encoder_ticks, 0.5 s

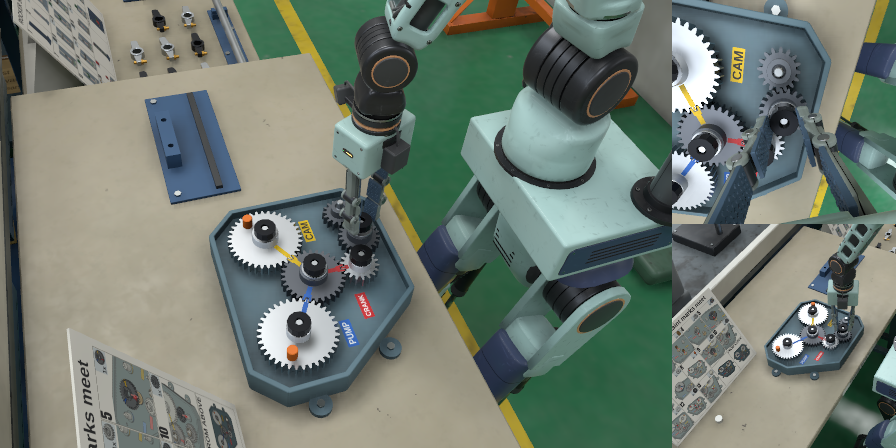R joints -12 9 -20 145 6 26 -127, 299 -32 101, 0 0 -100, -91 -41 1, 31. Torso joints 405. Base. Camera 605 551 828, -27 -60 -75, -94 34 7
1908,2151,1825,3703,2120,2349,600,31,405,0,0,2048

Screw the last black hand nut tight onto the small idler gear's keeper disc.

1908,2150,1825,3703,2120,2349,600,46,405,0,0,2048
